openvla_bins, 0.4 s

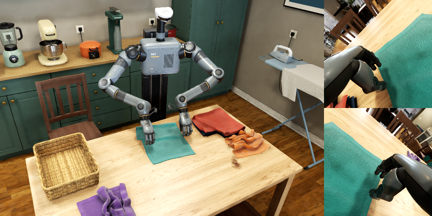R -80 206 1747, -4 85 53, 34 51 -79, 42, tips 17 17 124, 26 76 125, 6 76 124, -15 76 121. L 143 163 1826, -3 85 52, -34 -50 80, 42, tips 17 -17 124, 26 -76 125, 6 -76 125, -15 -76 121. Base. Camera 1915, 3 -85 -53

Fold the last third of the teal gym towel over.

129 131 126 128 128 128 112 128 128 128 128 128 128 128 128 128 128 128 128 129 132 126 128 128 128 113 128 128 128 128 128 128 128 128 128 128 128 128 128 128 128
